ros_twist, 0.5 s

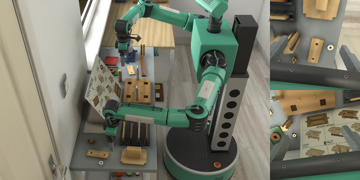R 572 79 284, 0 0 -100, 0 100 0, 110. L 590 569 126, 0 -5 -100, 13 99 -5, 110. Base. Camera 438 1539 1219, 4 -78 -63, -100 -4 -1

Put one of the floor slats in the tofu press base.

right_twist: {linear: {x: 0.000, y: 0.000, z: 0.000}, angular: {x: 0.00, y: 0.00, z: 0.00}}
right_gripper: {position: 0.110}
left_twist: {linear: {x: 0.019, y: -0.002, z: 0.005}, angular: {x: 0.07, y: -0.01, z: -0.05}}
left_gripper: {position: 0.110}
cmd_vel: {linear: {x: 0.000, y: 0.000}, angular: {z: 0.000}}
